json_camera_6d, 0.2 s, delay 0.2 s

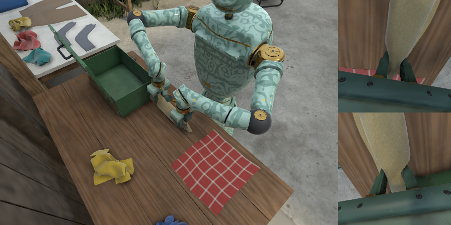R -51 -74 1034, 2 59 81, -80 50 -35, 32. L 66 55 938, 3 59 81, 79 -50 34, 22. Base. Camera 863, -2 -59 -81
{"right": {"position": [-0.051, -0.074, 1.034], "rotation": [0.606, 0.634, -0.480, -0.795, 0.498, -0.346], "gripper": 0.032}, "left": {"position": [0.066, 0.055, 0.938], "rotation": [-0.609, -0.629, 0.483, 0.793, -0.503, 0.343], "gripper": 0.022}, "base": [0.000, 0.000, 0.000]}

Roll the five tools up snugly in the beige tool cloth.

{"right": {"position": [-0.055, -0.094, 1.003], "rotation": [0.605, 0.635, -0.480, -0.796, 0.496, -0.346], "gripper": 0.024}, "left": {"position": [0.062, 0.035, 0.907], "rotation": [-0.609, -0.629, 0.484, 0.793, -0.504, 0.343], "gripper": 0.013}, "base": [0.000, 0.000, 0.000]}
